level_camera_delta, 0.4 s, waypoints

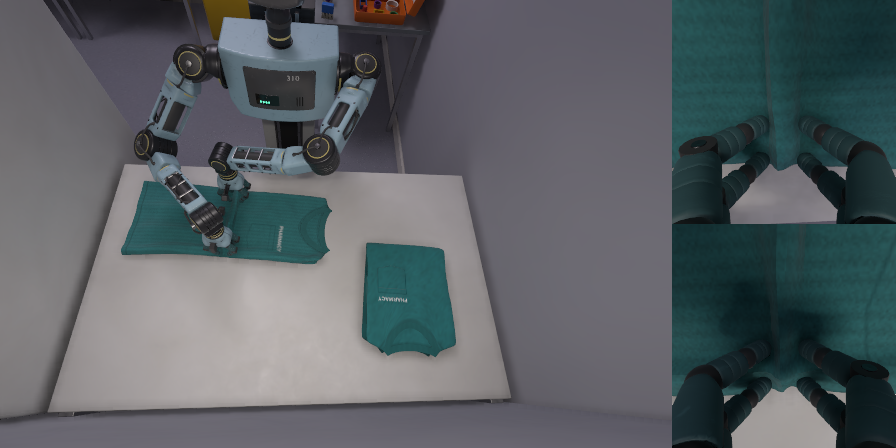R -278 1037 395, 0 100 0, 100 0 -6, 22, tips 19 -18 131, 19 20 131, -19 19 131, -19 -19 131. L -266 1037 598, 0 100 0, -100 0 6, 24, tips 19 20 131, 19 -20 131, -19 -21 131, -19 20 131. Base. Camera 1056, 8 90 43, 100 -9 0

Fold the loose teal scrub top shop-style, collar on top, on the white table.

R500501500500500500485t500509500i500493500m500493500r500506500 L500501500500500500476t500492500i500507500m500507500r500494500 B500500500
